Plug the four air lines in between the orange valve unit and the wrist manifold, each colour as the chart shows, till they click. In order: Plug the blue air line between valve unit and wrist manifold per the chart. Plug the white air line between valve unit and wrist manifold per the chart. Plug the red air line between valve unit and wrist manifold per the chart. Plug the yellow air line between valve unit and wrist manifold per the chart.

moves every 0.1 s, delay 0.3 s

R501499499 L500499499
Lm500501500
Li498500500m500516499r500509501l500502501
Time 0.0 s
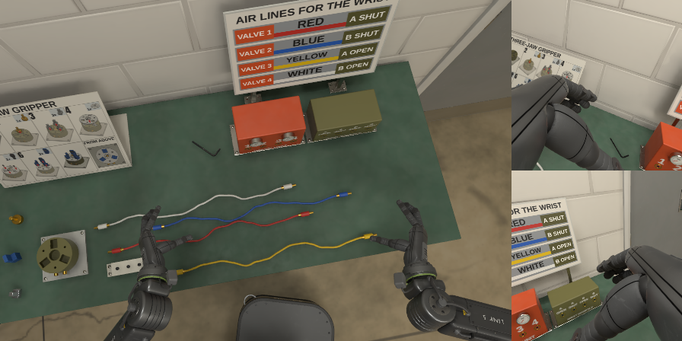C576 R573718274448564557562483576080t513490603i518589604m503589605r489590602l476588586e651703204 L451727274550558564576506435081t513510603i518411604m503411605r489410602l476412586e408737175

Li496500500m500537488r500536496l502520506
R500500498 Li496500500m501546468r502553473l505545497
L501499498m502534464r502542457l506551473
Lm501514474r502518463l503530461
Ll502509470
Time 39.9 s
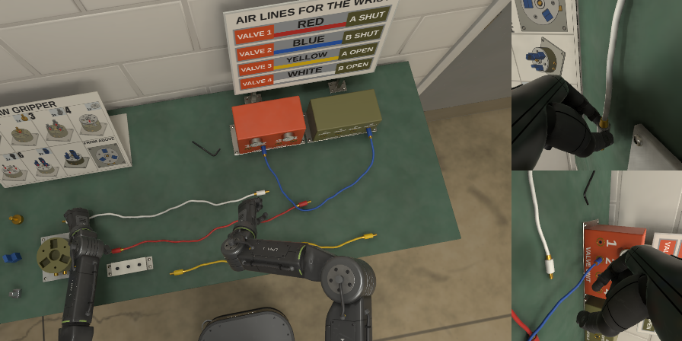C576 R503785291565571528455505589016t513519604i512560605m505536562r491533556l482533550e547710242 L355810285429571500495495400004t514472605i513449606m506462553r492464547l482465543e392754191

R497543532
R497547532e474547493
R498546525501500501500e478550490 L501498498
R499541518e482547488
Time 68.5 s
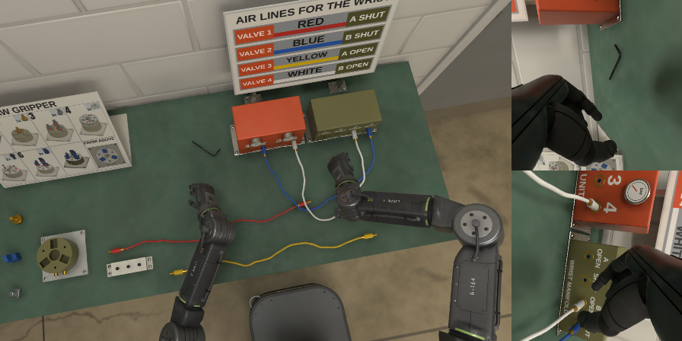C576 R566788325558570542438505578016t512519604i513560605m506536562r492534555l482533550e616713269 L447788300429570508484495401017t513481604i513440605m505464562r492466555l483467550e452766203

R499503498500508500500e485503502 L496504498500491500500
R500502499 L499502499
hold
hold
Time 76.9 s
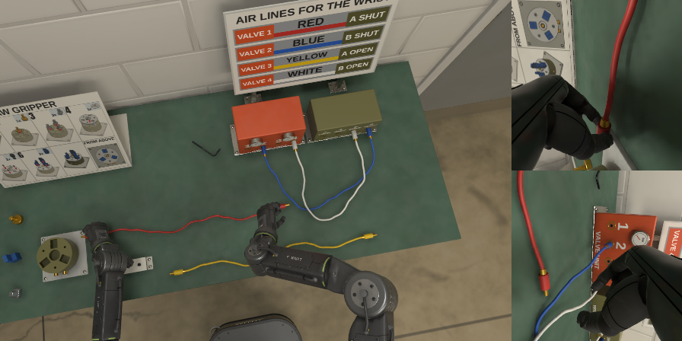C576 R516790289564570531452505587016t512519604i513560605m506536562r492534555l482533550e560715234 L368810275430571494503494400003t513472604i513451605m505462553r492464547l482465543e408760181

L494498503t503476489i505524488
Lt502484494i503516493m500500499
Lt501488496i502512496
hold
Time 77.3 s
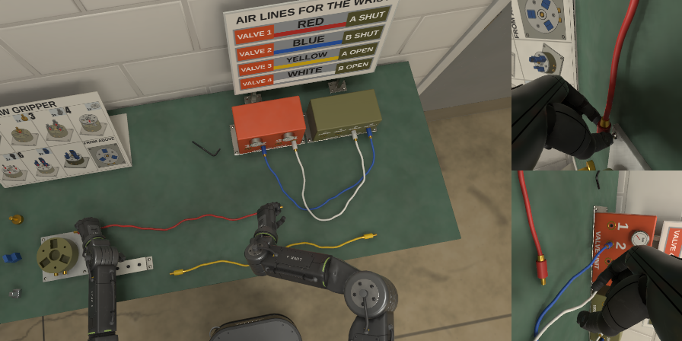C576 R516790289564570531452505587016t512519604i513560605m506536562r492534555l482533550e560715234 L364810278430571494503494400003t513472604i513451605m505462553r492464547l482465543e409757186

hold
Li502513495
hold
L501498498
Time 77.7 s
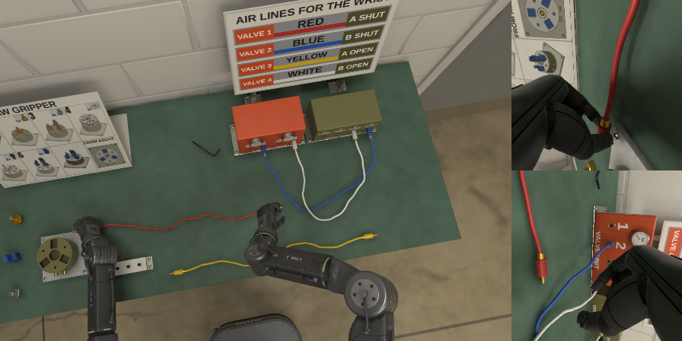C576 R516790289564570531452505587016t512519604i513560605m506536562r492534555l482533550e560715234 L363810278430571494502495400004t513472604i513450605m505462552r492464547l482465543e409757186

hold
hold
hold
L501499498
R500501500
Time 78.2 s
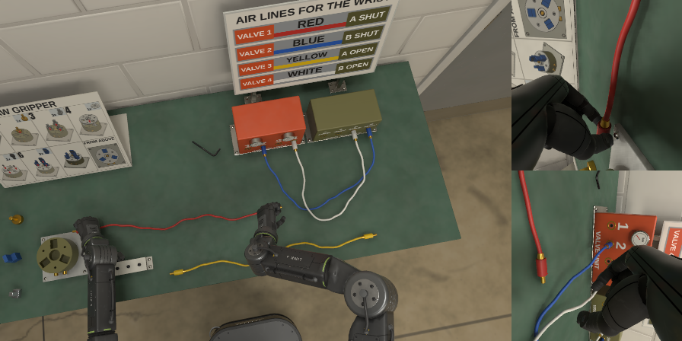C576 R516790289564570531452505587016t512519604i513560605m506536562r492534555l482533550e560715234 L363809278430571494503495400004t513473604i513451605m505462552r492464547l482465543e409757186

R497508503500501500500
R494518507500503500500
R490531511500504500500
R488541514500505501500
R489545512
R491542509501503501500
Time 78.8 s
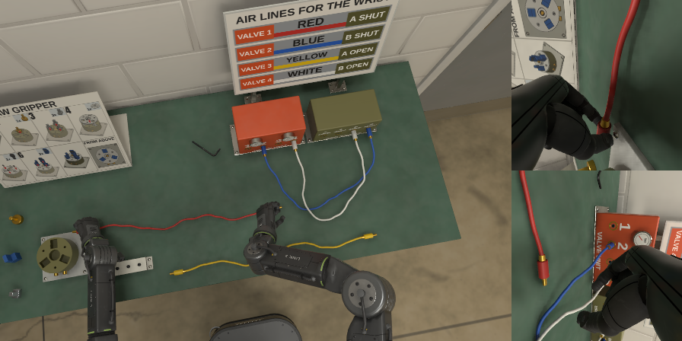C576 R515793290565570530453506588016t512519604i513560605m506536562r492534555l482533550e556719234 L363809278430571494503495400004t513473604i513451605m505462552r492464547l482465543e409757186

R495535504e481533490
R498527501e487527491
R500519499
R500513499
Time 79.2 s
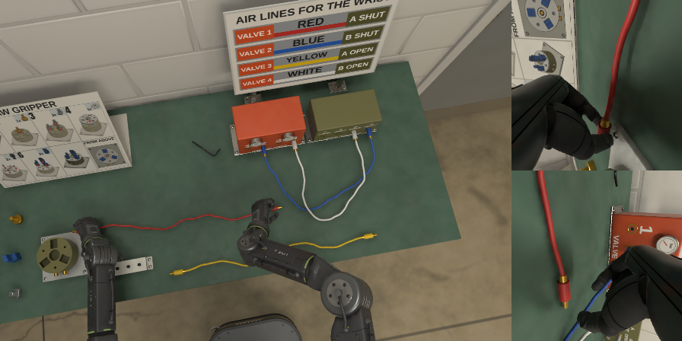C576 R512807294566571526457506590016t512519604i513560605m506536562r492534555l482533550e547730232 L363810278430571494502495400004t513473604i513451605m505462552r492464547l482465543e409757186

R501508499
hold
hold
Ri500500501
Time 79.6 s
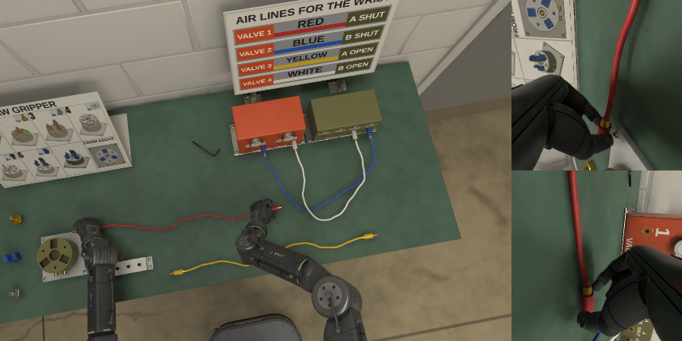C576 R511813294566571527458505590016t512519604i513560605m506536562r492534555l482533550e545735230 L363810278430571494502495400004t513473604i513451605m505462552r492464547l482465543e409757186

hold
hold
Rt500505500i500496500
Ri500494500
R502501499i501494500 L501498499
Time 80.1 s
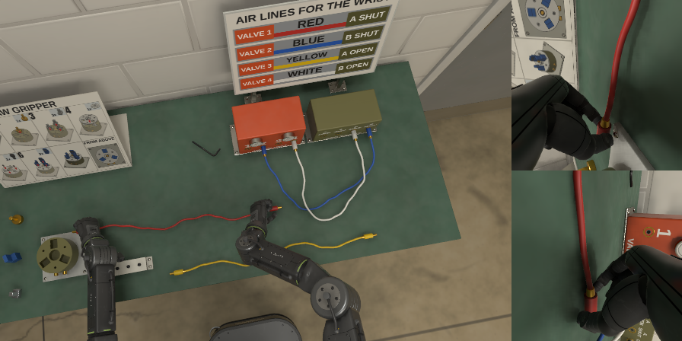C576 R511814295565571527457505590016t512519604i512559605m506536562r492534555l482533550e545735230 L363810278430571495502495400004t513473604i513451605m505462552r492464547l482465543e409757186

Rt500504500i501493500
Ri501492499
Rt500504500i501491499
Rt500504500i501491499
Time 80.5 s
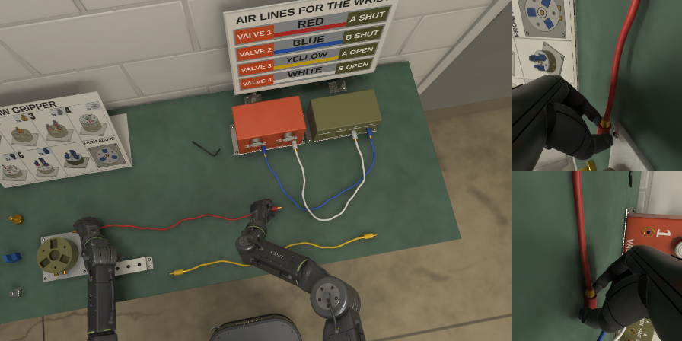C576 R511813295565571527457504590008t513525604i512556606m506536562r492534555l482533550e545735230 L363809278430571494502495400004t513473604i513451605m505462552r492464547l482465543e409757186

Rt500500501i501494499
Rt501510497i502487495m499500499r500500499l500500499
Rt502521492i504477490m500500497r500500497l500500498
Rt504529486i506472485
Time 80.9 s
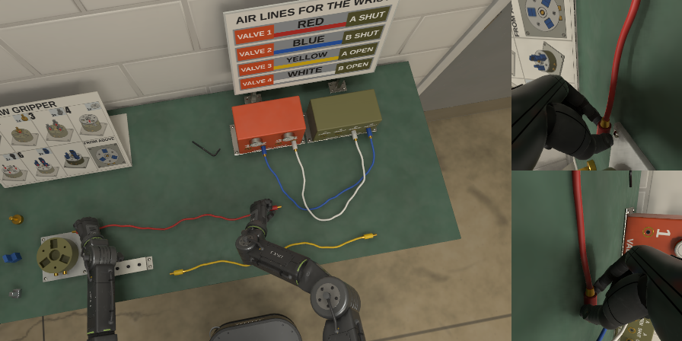C576 R511813295565570527457504590005t513526605i513552607m506536562r492534555l482533550e545735230 L363809278430571494502495400004t513473604i513451605m505462552r492464547l482465543e409757186

Rm500500497r500500498l501500498
Rt503528486i505471484m500500497r500500498l501501498
Ri506471485r500500498
R502499498m500500497r499500498l500500498 L501496499
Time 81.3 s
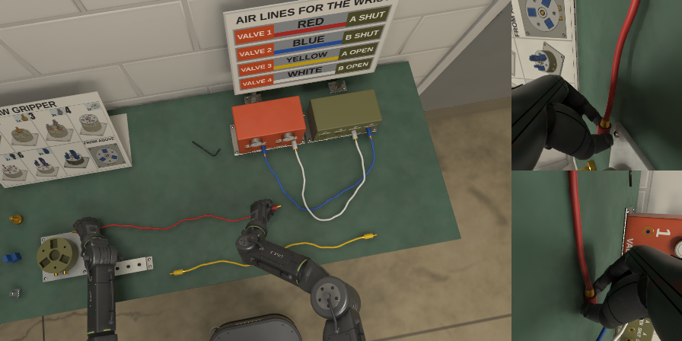C576 R511813295565571527457504590001t513529604i513550605m506536559r492534552l482533548e545735230 L363809278430571494502495400004t513473604i513451605m505462552r492464547l482465543e409757186

R501495499 L502492499
R501488500m500500497r500500498l500500498 L502486498
R501479501500499500500t503524489i505473487r500501498 L502478498500501501500
R501470502501497500500t502516494i504481492m500500498r500501498l500501498 L502470496501503501500
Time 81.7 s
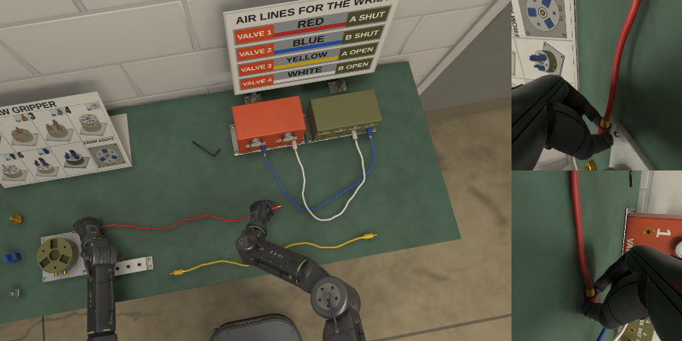C576 R511813295565571527457505590001t513529604i513550606m506537556r491534550l482533545e546735230 L363808278430571494502495400004t513473604i513451605m505462552r492464547l482465543e408757186

R500463502502495500500t501512496i502485495m500501498r500501498 L502463496501505502500
R499456504502493499500e515472508 L503457495502507502500t502485495i502513495
R499452504503491498500t502515495i503484494r500501499l500501499e517468507 L503452495502510503500t503482493i503516493
R498451505503489498500t502518493i503481492e517468506 L504450495502512503500t503479492i504519492
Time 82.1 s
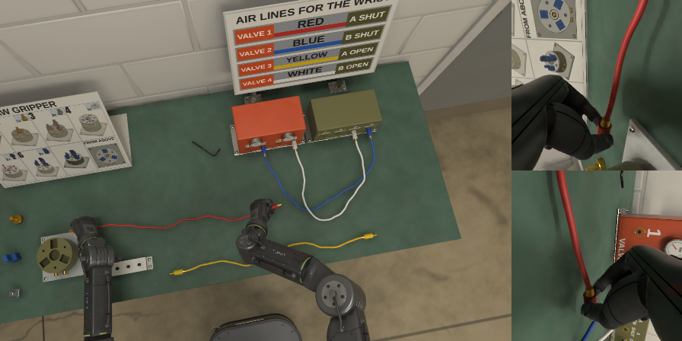C576 R511806296565570529455504589003t513528604i513550606m506537553r492535548l482534543e549730232 L364801277429570497500495400004t513473604i513451605m505462552r492464547l482465543e405757182

R498452504503488498500t502521491i504478490e518468504 L504451494501514503500t503477490i504521490
R497455504503487498500t503524490i505476489e515470503 L505454495501514503500t503474488i505524488
R497459503502487497500t503522491i504478490 L506459495501515504500t503472487i505526487
R497464503502487497500t502519493i503481492 L506464495501514504500i505526486
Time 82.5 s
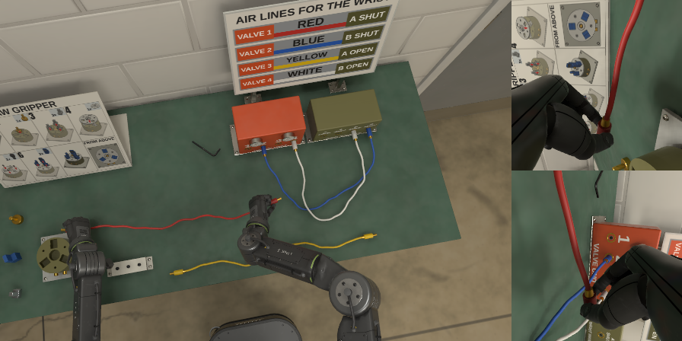C576 R510789298562568540444502583003t513528604i514550606m506538553r492536547l482535542e555720234 L365784276427568508486497401003t513472604i513451605m505462552r492464547l482465543e398756176

R498470502502489497500t501514495i502486495 L505470496500513504500
R498476501502490497500 L504475496500511503500i505527486
R498482500501492498500t504513496i498485494 L504481497500509502500
R498486500501494498500i502485495 L503486498500507501500t502480492i503520491
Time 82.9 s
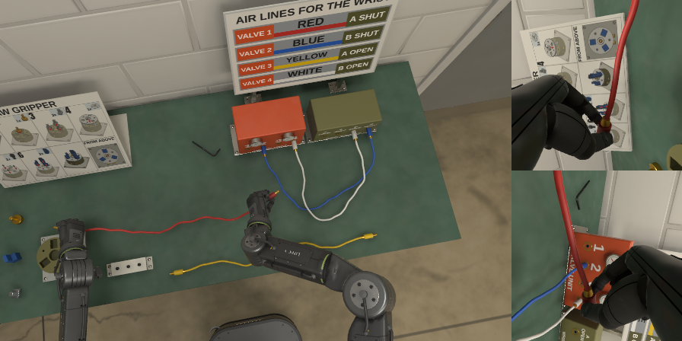C576 R509779299558565549434502575002t512529604i518550606m506538553r492536547l482535542e560712234 L366774276426565518473497404003t513472604i514451605m505462552r492464547l482465543e392752171

R499490500500496499500 L503490498500505501500t501488496i502512496
L502493499
Li501513495
R501498499500499500500
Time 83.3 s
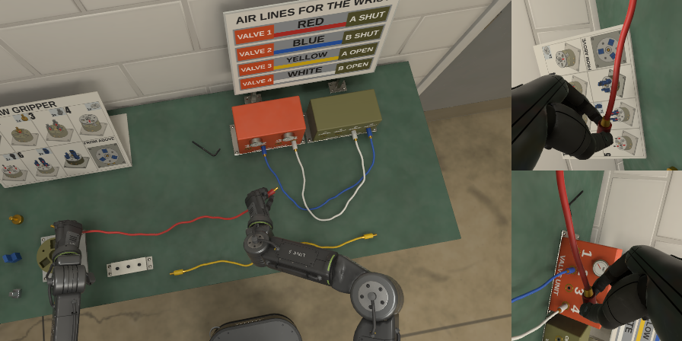C576 R508774300556563554429503570003t514528605i514550606m506538552r492536547l482535542e562709234 L367769275427563525465496406003t513472604i514450605m505462552r492464547l482465543e389750169

hold
Rt500514495
hold
hold
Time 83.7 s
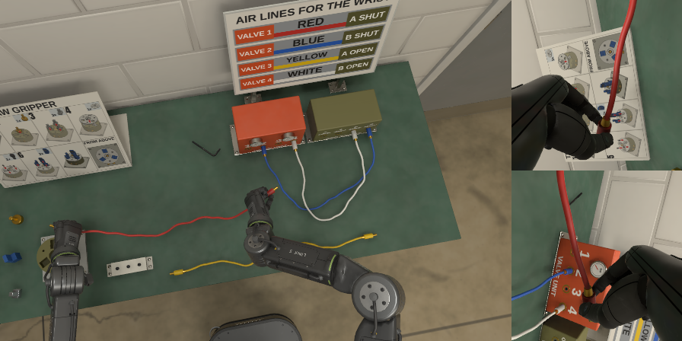C576 R507773300555563554428503569003t515528605i513550606m506538552r492536547l482535542e562708234 L367768275427563526464496407004t513472604i513450605m505462552r492464547l482465543e388749169

hold
B503494500
B508483500
L503498500 B515470500
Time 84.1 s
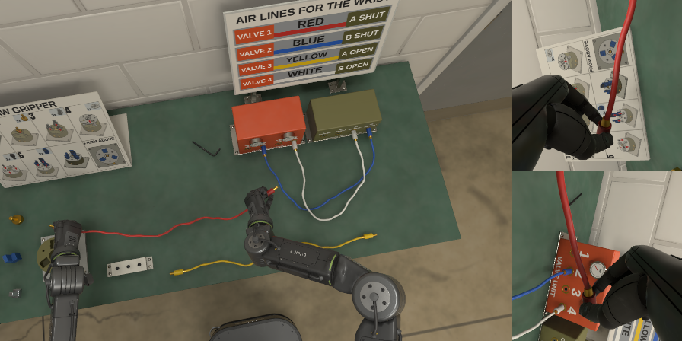C576 R507773300555563555428504569003t514528604i513550606m506538552r492536547l482535542e562708234 L367768275427563526464496407004t513472604i513450605m505462552r492464547l482465543e388749169

B520458500
B525449499
B527444499
R501499498 B528443500
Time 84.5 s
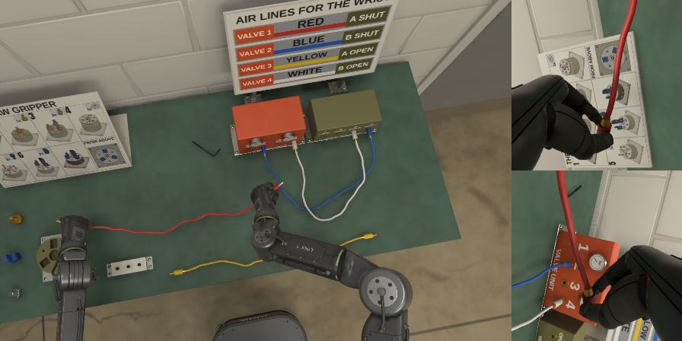C576 R516772306556563555428504569003t514528604i513550606m506538552r492536547l482535542e572708241 L376768282427563526464496407004t513472604i513450605m505462552r492464547l482465543e398749177

B527444500
B525450500
B521458500
B515470500
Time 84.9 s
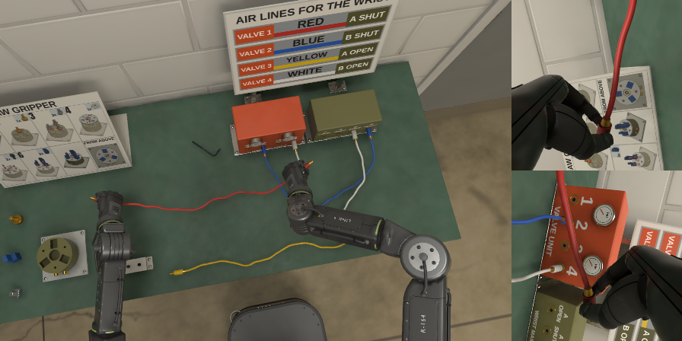C576 R541773324555563554428503569003t514528604i513550606m506538552r492536547l482535542e593708256 L400768300427563526464496407004t513472604i513450605m505462552r492464547l482465543e418749192

B508483500
hold
hold
hold
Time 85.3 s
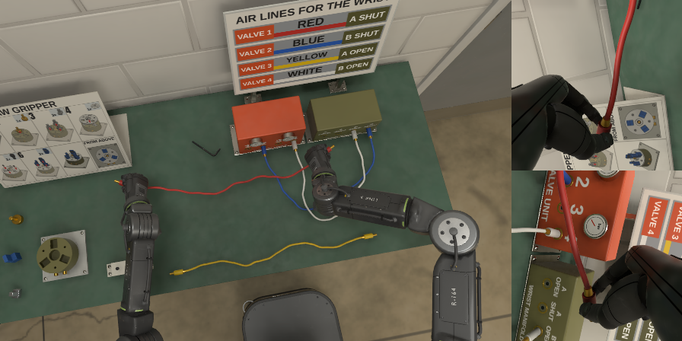C576 R551773332555563554428503569003t514528604i513550606m506538552r492536547l482535542e605708265 L410768307426563525464496407004t513472604i513450605m505462552r492464547l482465543e430749200

hold
hold
hold
Rt499514495i502485494
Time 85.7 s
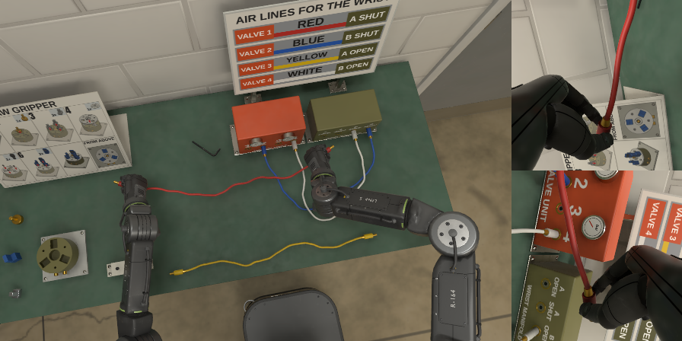C576 R549772330556563555428504569003t514528604i513550606m506538552r492536547l482535542e604708265 L408768306427563526464496407004t513472604i513450605m505462552r492464547l482465543e430749200

hold
hold
hold
hold
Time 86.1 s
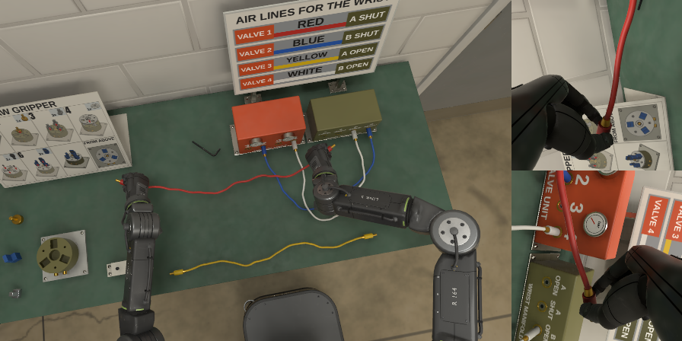C576 R550773331555563554428503569003t513528604i513550606m506538552r492536547l482535542e604708265 L409768307427563526464496407004t513472604i513450605m505462552r492464547l482465543e430749200

hold
hold
hold
R502498498500499500500 L504498498500501500500
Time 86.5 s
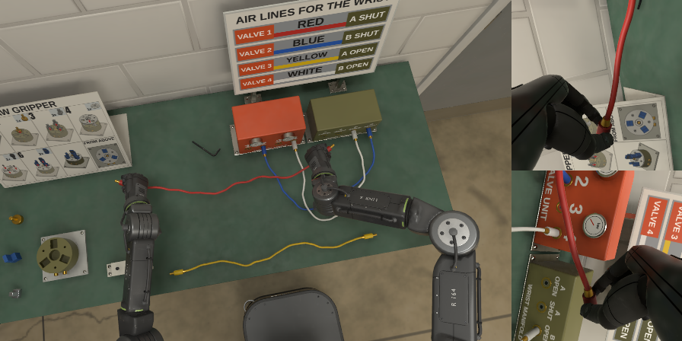C576 R550773331555563554428504569003t513528604i513550606m506538552r492536547l482535542e604708265 L409768307427563526464496407004t513472604i513450605m505462552r492464547l482465543e430749200

R503496497501498500500 L507497497500502501500
R505494496501496499500 L512495497501504501500
R506492494502495499500 L517494496501506502500
R508490492502493499500 L524492495501508502500
R510488491503491499500 L530490494502510503500
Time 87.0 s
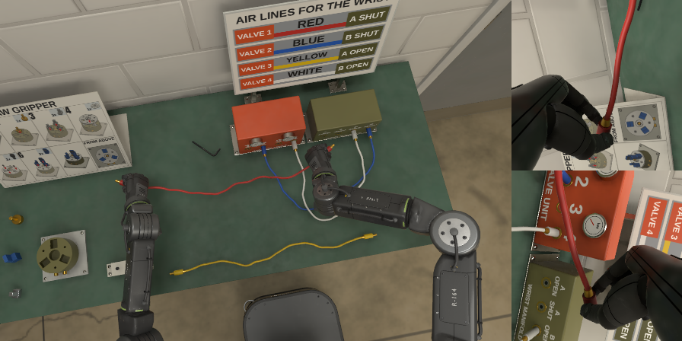C576 R550772330555563556427503568003t513528604i513550606m506538552r492536547l482535542e606708265 L410768306427563527462496407004t513472604i513450605m505462552r492464547l482465543e430749200

R512485489503489498500 L536488493502512503500
R513484487504487498500 L541487492503514504500t501486495i502514495m500500501
R514483486504487498500 L544487492503515504500t502483494i503517493
R515484486504486498500t502517494i503483493 L545487491503515504500t502480492i504520491
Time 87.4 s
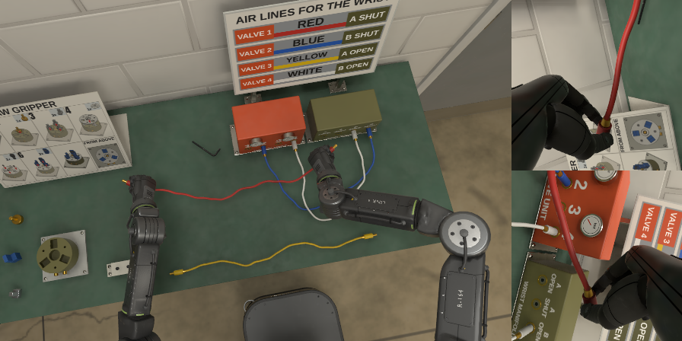C576 R552769329551560561422503562003t513528604i513550606m506538552r492536547l482535542e612705263 L417765305428561534455497411004t513472604i513450605m505462552r492464547l482465543e429750197

R515485486504486498500t503520492i504480491 L546488491503516503500t502478491i504522490
R515485487504486498500t502518494i503482493 L546489492503516503500t503475489i505524488
R515486487504486499500t502520492i504481492e530492485 L546489492503516503500t503473487i505527486
R515487487504486499500t502523491i504478490e529492484 L546491492503516502500
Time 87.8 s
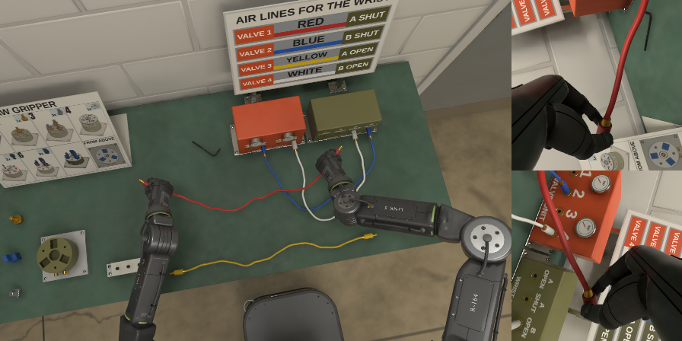C576 R556764325543556571414502550003t513528604i513549606m506538552r492536547l482535542e622702260 L431761303432556547442497419003t513472604i513451605m505462553r492464547l482465543e428750194

R515489486504486499500t502520492i504481492e529496483 L547492492503516502500
R515490487504486499500t502517494i503483494e531502481 L547493492503516502500
R515492487504486499500t502515494i503485494e533509479 L547494493503516502500
R516493488504486500500t502515495i503484494 L547496493503516502500
